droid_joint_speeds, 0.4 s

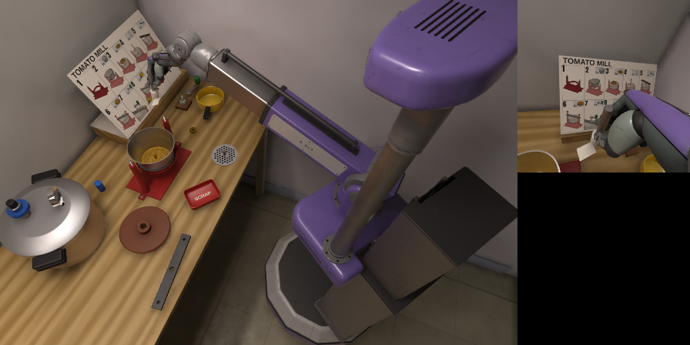R joints -24 106 183 9 -63 28, 732 380 290, -5 45 -89, 100 9 -1, 7, tips 14 35 122, 24 57 122, 6 58 122, -8 29 64, -17 31 56. Torso joints 600. Base. Camera -187 559 1069, 45 -31 -84, -55 -84 2

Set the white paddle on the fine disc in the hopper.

[-0.31, 0.16, -0.063, -0.44, -0.18, 0.60, 1.00, 0.000, 0.000, 0.000, 0.000, 0.000, 0.000, 0.000, 0.000, 0.000, 0.000, 0.000, 0.000, 0.000, 0.000, 0.000, 0.000, 0.000, 0.000, 0.000]
